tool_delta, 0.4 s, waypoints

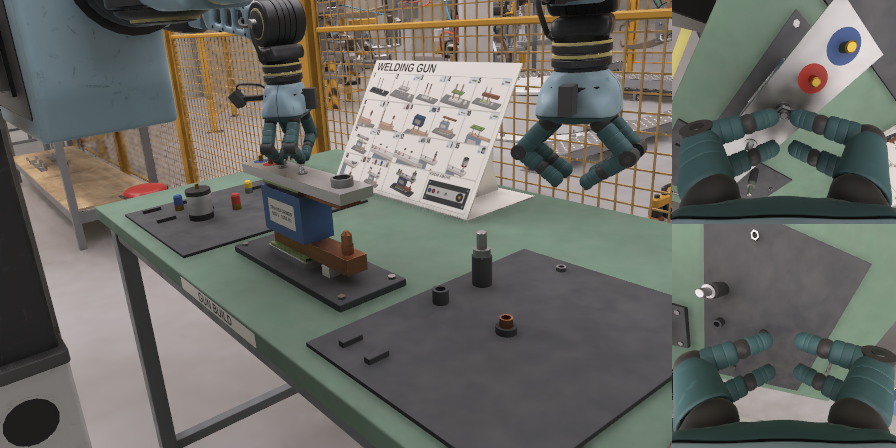R 253 216 663, 0 100 0, 81 0 -59, 18, tips 19 -17 109, 19 17 109, -19 17 109, -19 -16 109. L -88 231 945, 0 100 1, 24 -1 97, 8, tips 19 12 109, 19 -12 109, -19 -12 109, -19 12 109. Base. Camera 381, -3 33 94, 100 9 0

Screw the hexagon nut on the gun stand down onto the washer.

R500500500500500500501t500500500i500500500m500500500r500500500 L500502500501500483501t500500500i500500500m500508500r500493500 B500500500
